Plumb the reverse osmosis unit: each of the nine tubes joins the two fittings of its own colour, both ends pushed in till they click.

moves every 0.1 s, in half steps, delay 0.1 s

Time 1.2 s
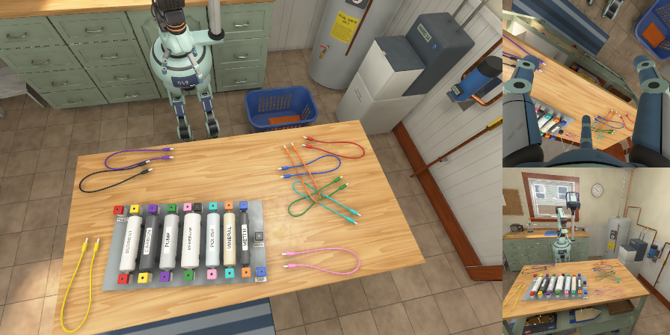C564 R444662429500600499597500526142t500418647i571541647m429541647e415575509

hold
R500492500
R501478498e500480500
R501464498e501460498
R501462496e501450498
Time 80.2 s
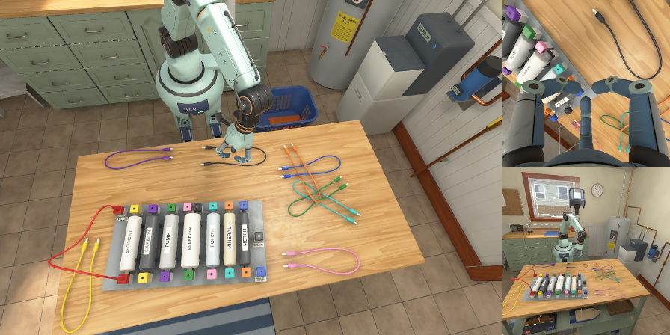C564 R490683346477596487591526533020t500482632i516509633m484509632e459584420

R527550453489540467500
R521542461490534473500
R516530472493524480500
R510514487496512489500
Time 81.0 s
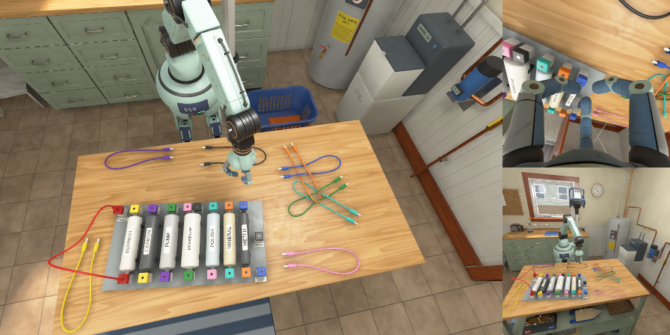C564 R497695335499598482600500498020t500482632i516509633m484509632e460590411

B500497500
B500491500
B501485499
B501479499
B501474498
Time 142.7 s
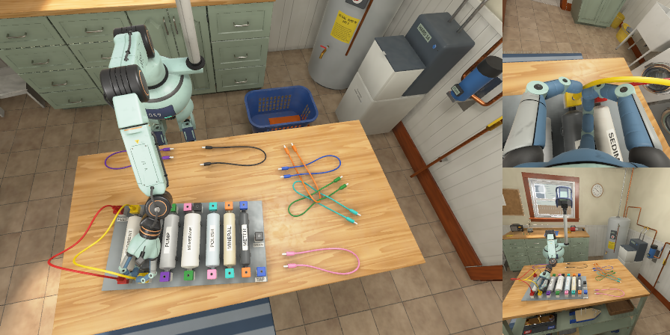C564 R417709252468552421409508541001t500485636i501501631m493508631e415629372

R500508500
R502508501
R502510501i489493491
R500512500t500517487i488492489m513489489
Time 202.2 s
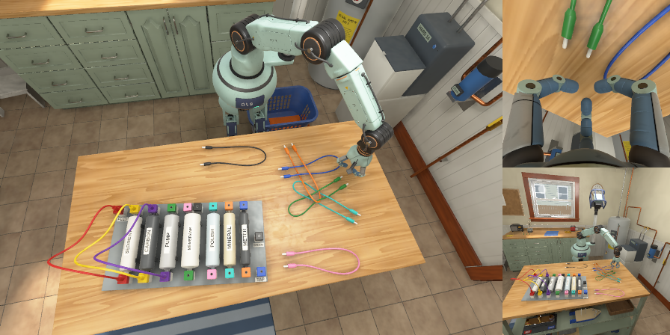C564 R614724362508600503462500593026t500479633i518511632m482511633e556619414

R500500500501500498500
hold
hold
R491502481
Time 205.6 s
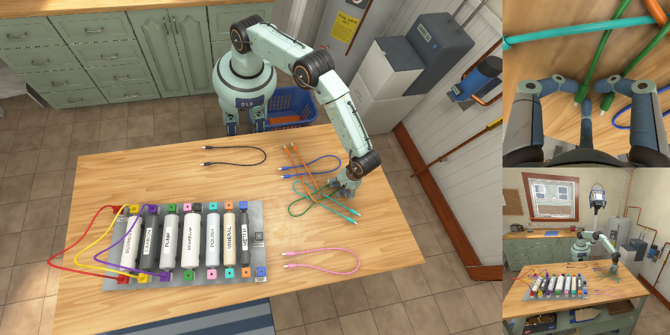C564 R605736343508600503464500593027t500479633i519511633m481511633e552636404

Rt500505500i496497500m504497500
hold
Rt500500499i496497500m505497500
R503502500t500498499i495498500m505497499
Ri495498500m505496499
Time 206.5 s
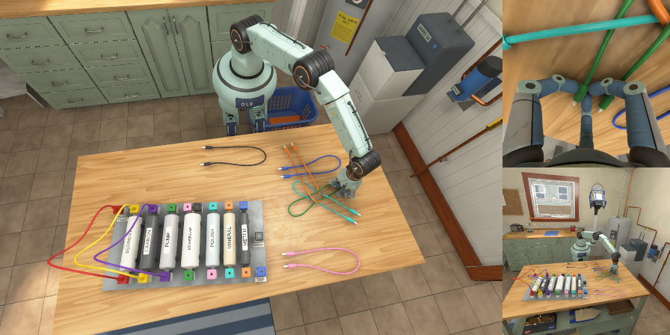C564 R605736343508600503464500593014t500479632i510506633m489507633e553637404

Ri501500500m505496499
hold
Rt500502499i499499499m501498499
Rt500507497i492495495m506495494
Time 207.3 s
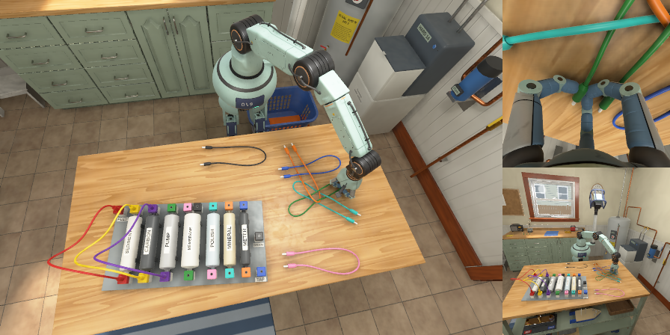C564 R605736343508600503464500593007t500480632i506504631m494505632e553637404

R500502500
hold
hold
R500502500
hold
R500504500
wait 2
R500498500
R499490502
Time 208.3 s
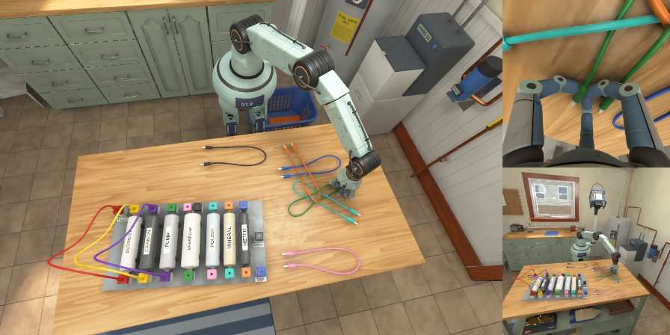C564 R605736342508600503464500593006t500481632i506504631m494505632e553637404

R500482500
R500476500
R500470500
R500464500m514489487
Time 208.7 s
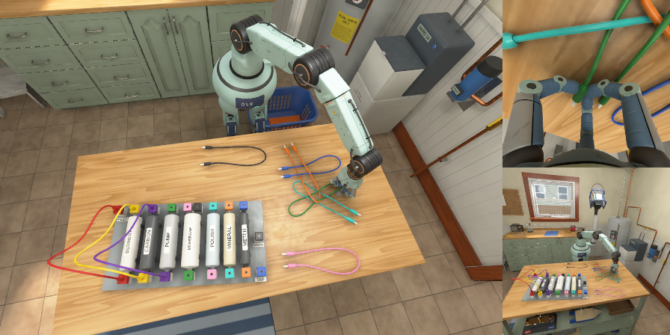C564 R605733342508600503464500593006t500481632i506504631m494505632e552635404

R500474500
hold
hold
hold
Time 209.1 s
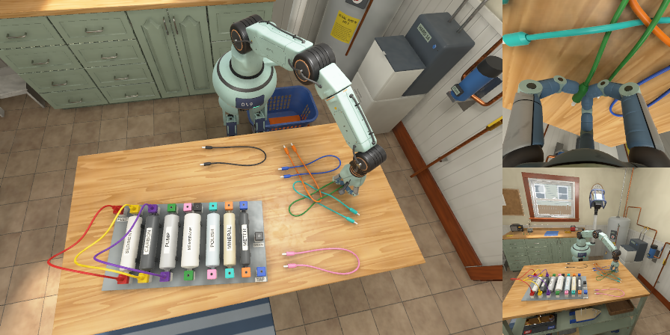C564 R605728342508600503464500593006t500481632i506504631m494505632e552632405

R499478502497500498500
R499452502495500496500
R498428503494500495500
R498418503494500495500
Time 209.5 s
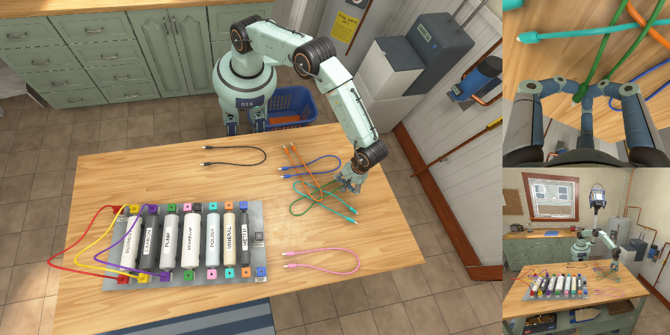C564 R605721343510599501464503593006t500481632i506504631m494505632e551627406

R498414503492500494500
R498414503492500494500
R498412503492500494500
R499412502492500494500
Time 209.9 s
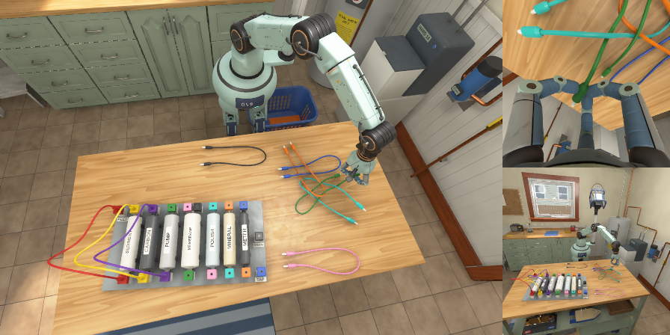C564 R604702343515599495465510593006t500481632i505504631m494505632e546613411

R498412503492500494500
R498412503492500494500t500515490i486489487m514489488
R499414504494500495500
R500414503494500495500
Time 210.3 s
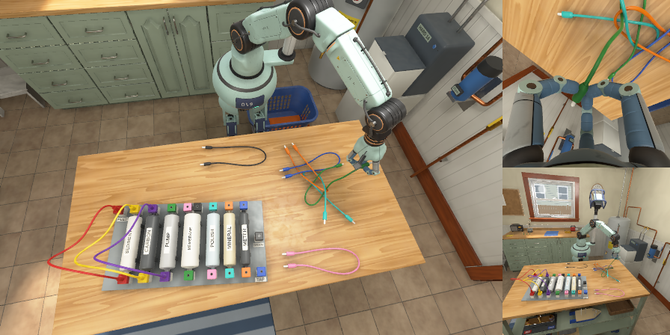C564 R604681344520597488465518592006t500481632i506504632m494505632e541600419

R499412502492500494500
R496414502492500494500
R498412503492500494500
R499416502492500494500
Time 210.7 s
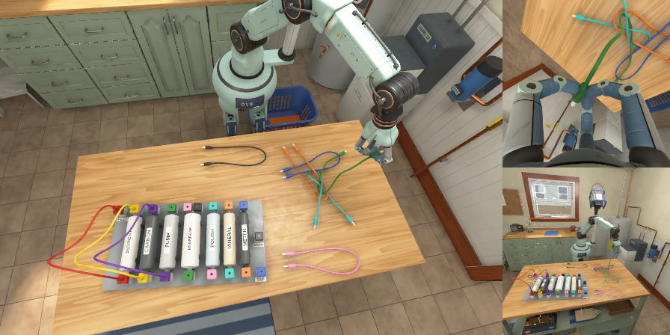C564 R604664344524596483466524591006t500481632i506504632m494505632e538594423

R499432502494500495500
R499450502495500496500
R500472500
hold
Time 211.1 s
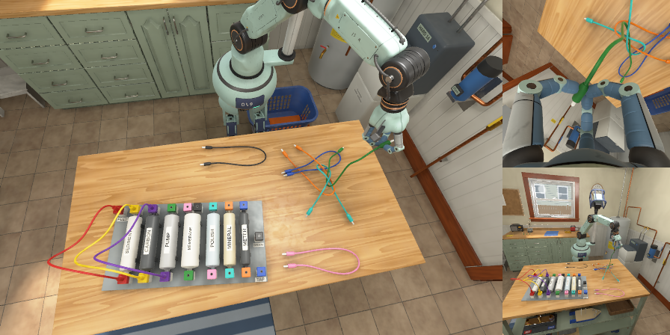C564 R604651344528594479467530590006t500481632i506504632m494505632e535589427

hold
hold
hold
hold
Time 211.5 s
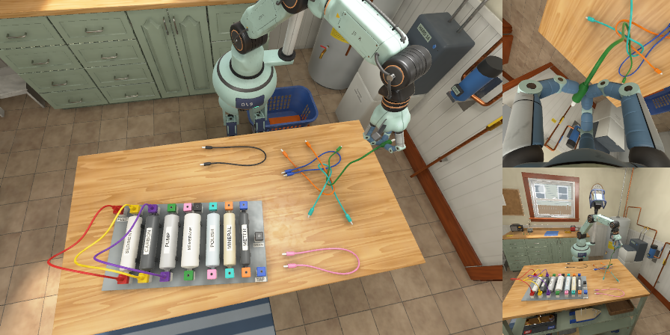C564 R604651344527594479467529590006t500481632i506504632m494505632e535589427

R496480502497500498500
R492458507494500495500
R488436509490500493500
R487424510489500492500
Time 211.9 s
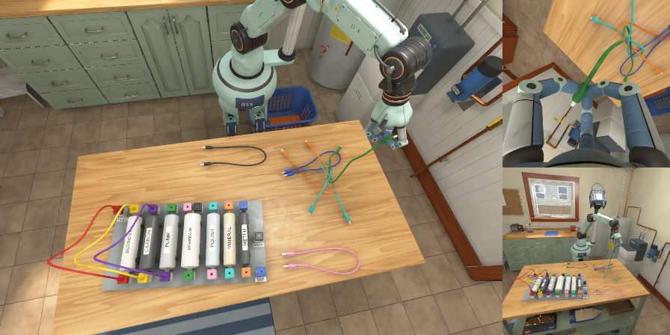C564 R602643345531592475469534589006t500481632i506504632m494505632e532585431

R487420510487500490500
R486420509487500490500
R486420509489500492500
R487418510489500492500
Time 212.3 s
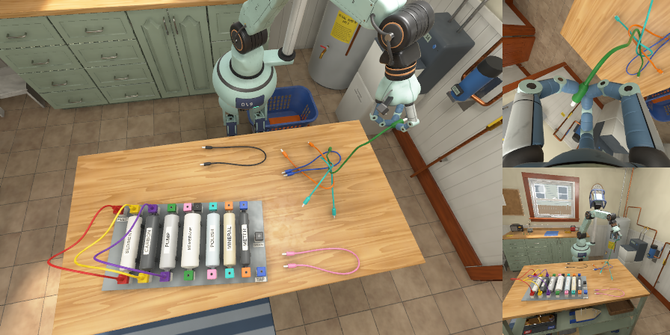C564 R600625347537587467471544585006t500481632i506504632m494505632e526579438

R487420510486500492500
R487422510486500492500
R487418510487500490500
R486418509487500490500t500515489i487488487m513489488
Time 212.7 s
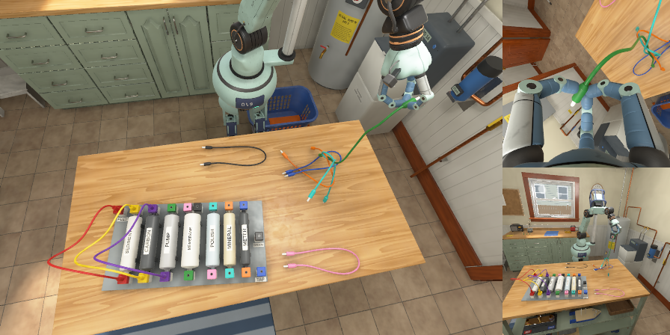C564 R597608349543581459475554580006t500481632i506504632m494505632e521575444

R486420509487500490500
R487422510489500492500
R487418510489500492500
R487424508489500492500
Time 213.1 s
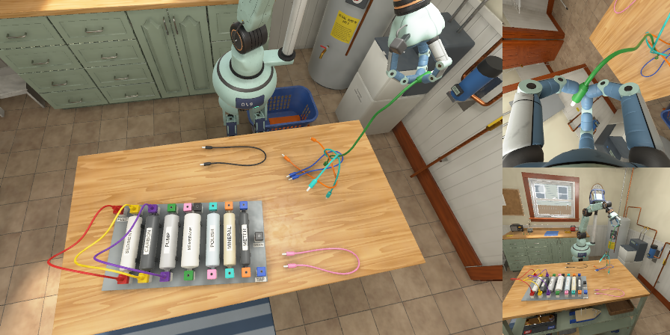C564 R595592350547575453478561576006t500481632i506504632m494505632e518573448

R488436506489500492500
R492456504492500494500
R498476503
hold
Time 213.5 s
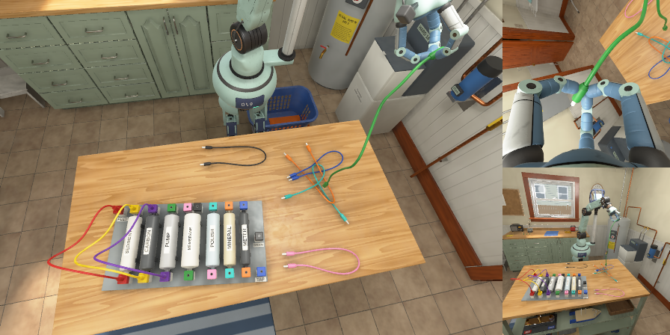C564 R592579352551569448482567572006t500481632i506504632m494505632e516572450

hold
hold
Rm512489489
hold
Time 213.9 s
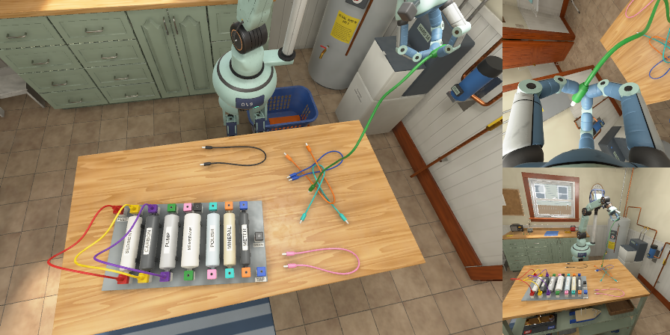C564 R593579352551569448482567572006t500481632i506504632m494505632e516572450

hold
hold
hold
hold
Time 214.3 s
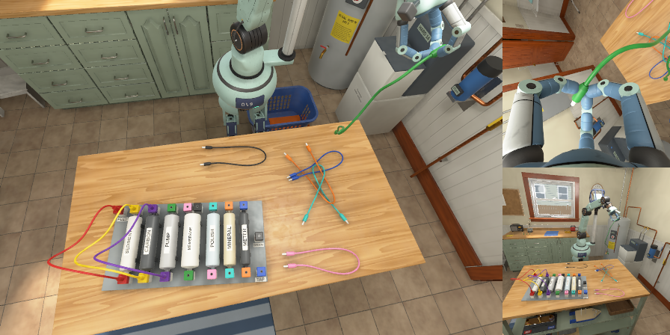C564 R593579352551569448482567572006t500481632i506504632m494505632e516572450

hold
hold
hold
hold
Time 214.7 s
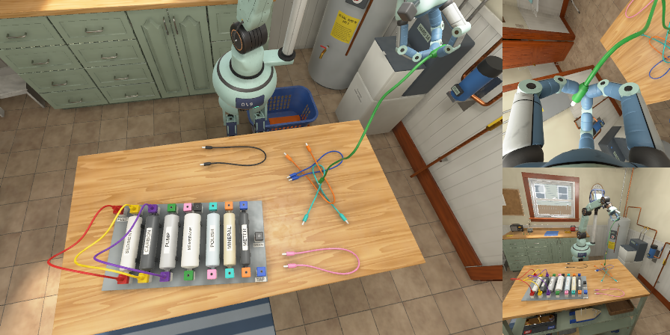C564 R593579352551569448482567572006t500481632i506504632m494505632e516572450

hold
hold
hold
hold
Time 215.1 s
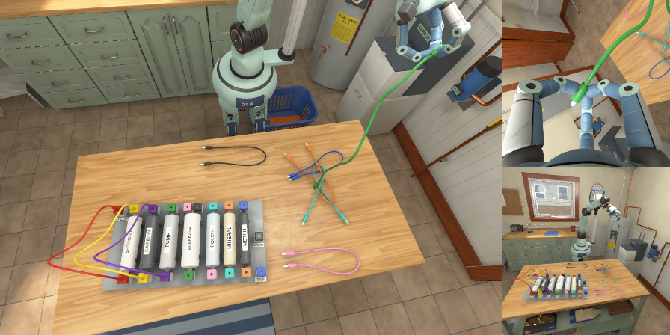C564 R593579352551569448482567572006t500481632i506504632m494505632e516572450

hold
hold
hold
hold
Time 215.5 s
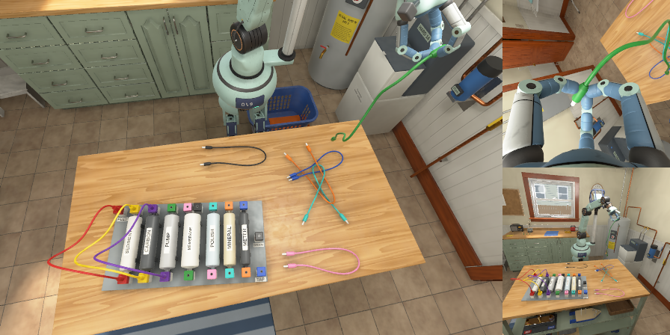C564 R593579352551569448482567572006t500481632i506504632m494505632e516572450

hold
hold
Ri488487487
hold
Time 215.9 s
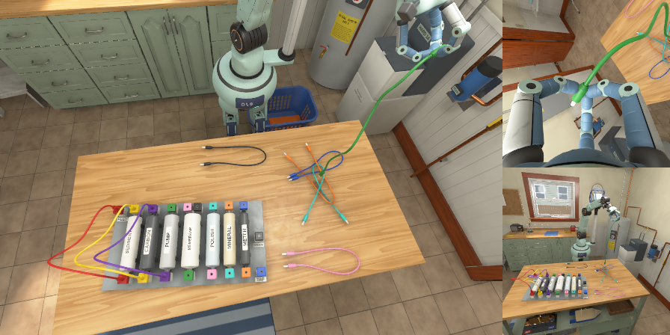C564 R593579352551569448482567572006t500481632i506504632m494505632e516572450

hold
hold
hold
hold
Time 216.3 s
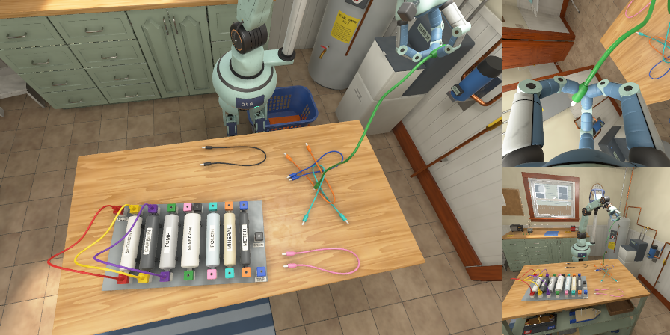C564 R593579352551569448482567572006t500481632i506504632m494505632e516572450

hold
hold
hold
hold
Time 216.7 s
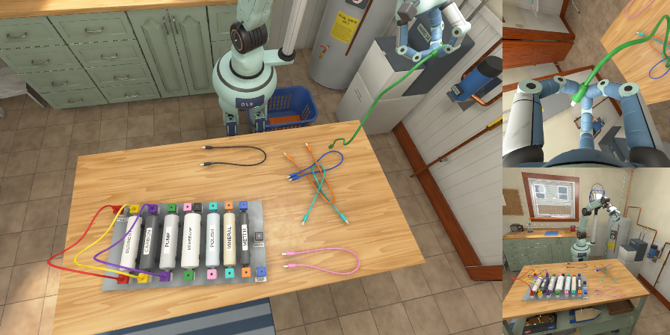C564 R593579352551569448482567572006t500481632i506504632m494505632e516572450

hold
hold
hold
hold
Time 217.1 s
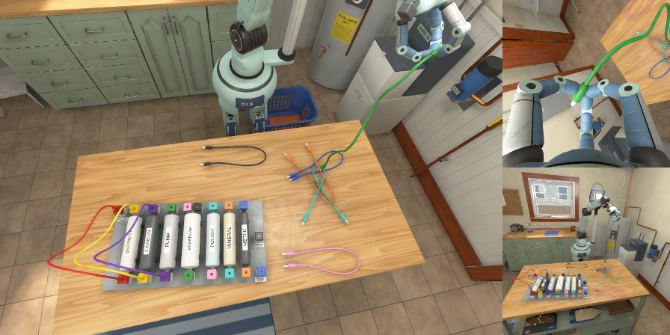C564 R593579352551569448482567572006t500481632i506504632m494505632e516572450

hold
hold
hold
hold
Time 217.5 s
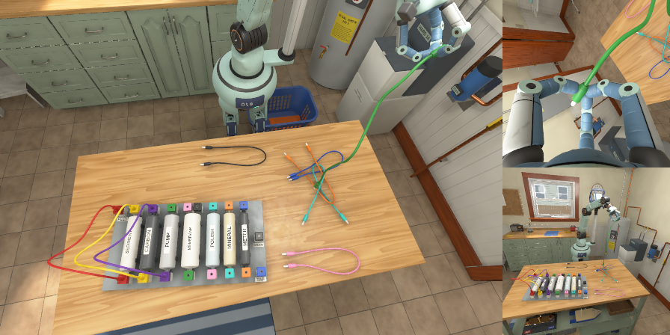C564 R593579352551569448482567572006t500481632i506504632m494505632e516572450

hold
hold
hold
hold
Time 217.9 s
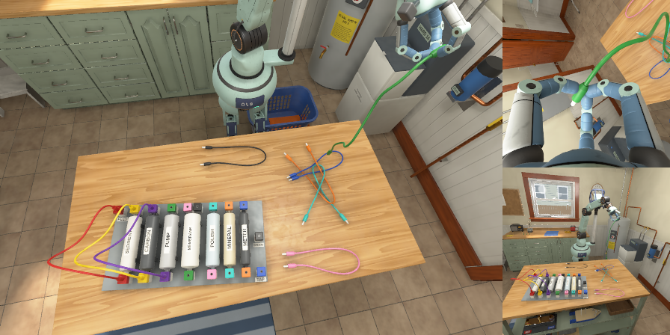C564 R593579352551569448482567572006t500481632i506504632m494505632e516572450

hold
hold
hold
Rt499516489i489487488m512489490
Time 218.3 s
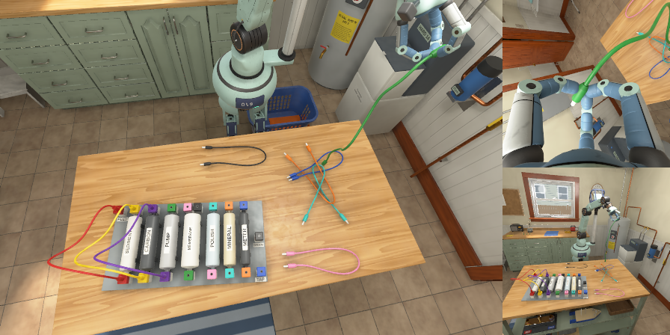C564 R593579352551569448482567572006t500481632i506504632m494505632e516572450

hold
hold
hold
hold
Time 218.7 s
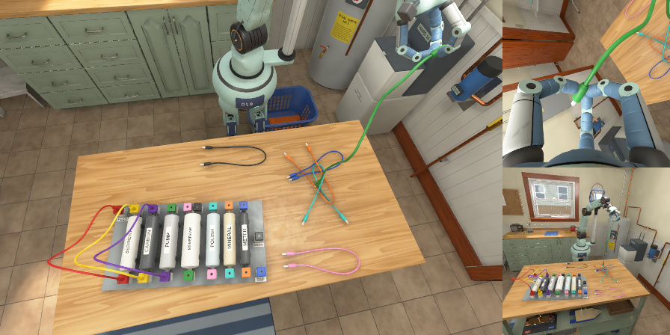C564 R593579352551569448482567572006t500481632i506504632m494505632e516572450

hold
hold
hold
hold
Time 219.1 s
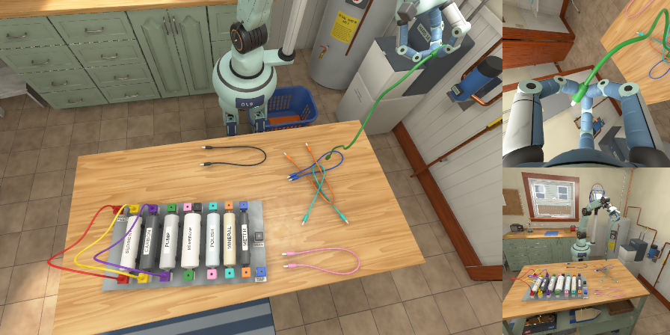C564 R593579352551569448482567572006t500481632i506504632m494505632e516572450

hold
hold
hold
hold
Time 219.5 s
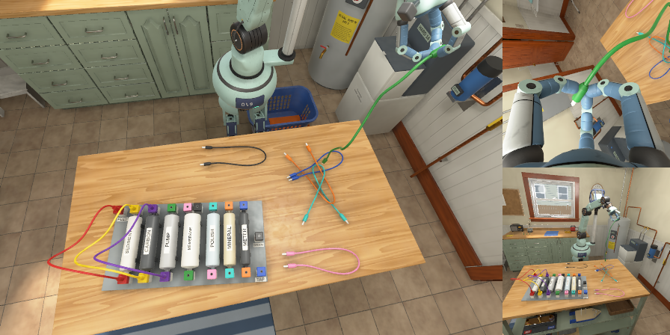C564 R593579352551569448482567572006t500481632i506504632m494505632e516572450

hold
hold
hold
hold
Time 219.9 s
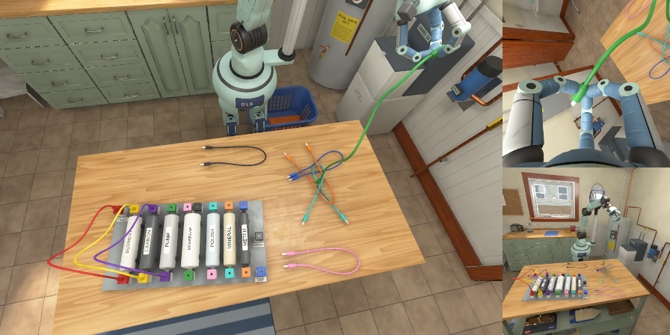C564 R593579352551569448482567572006t500481632i506504632m494505632e516572450

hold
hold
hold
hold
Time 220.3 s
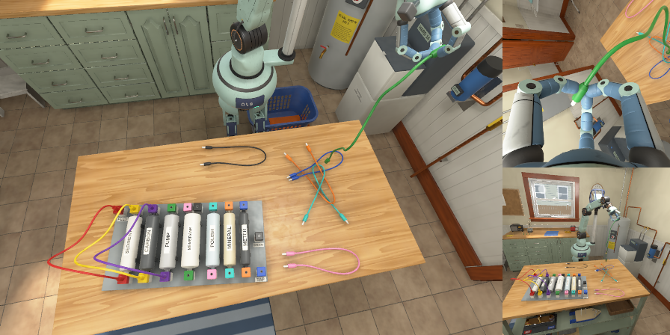C564 R593579352551569448482567572006t500481632i506504632m494505632e516572450

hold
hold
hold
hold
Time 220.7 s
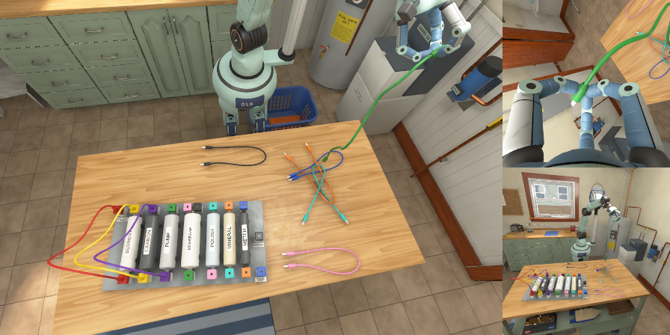C564 R593579352551569448482567572006t500481632i506504632m494505632e516572450

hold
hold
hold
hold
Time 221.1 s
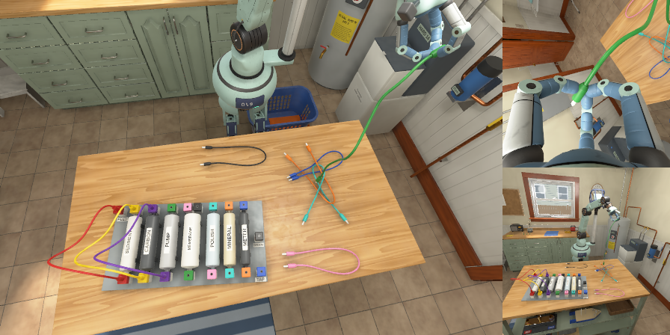C564 R593579352551569448482567572006t500481632i506504632m494505632e516572450

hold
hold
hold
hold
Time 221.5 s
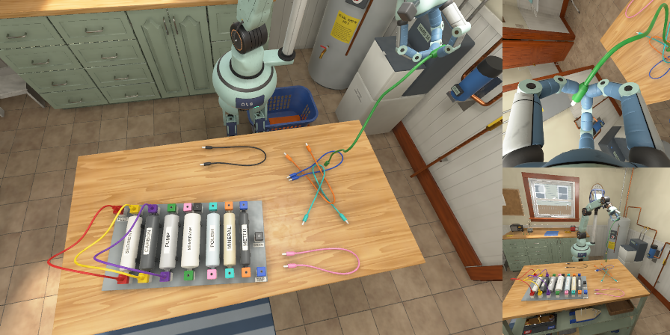C564 R593579352551569448482567572006t500481632i506504632m494505632e516572450

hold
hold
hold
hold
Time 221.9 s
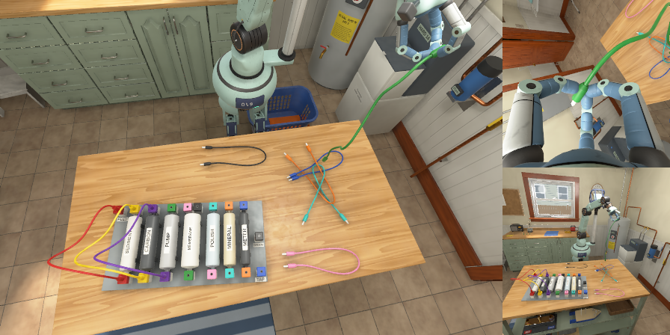C564 R593579352551569448482567572006t500481632i506504632m494505632e516572450

R467488498494510505500
R434474496489520512500
R404460496484530518500
R385456494482536521500
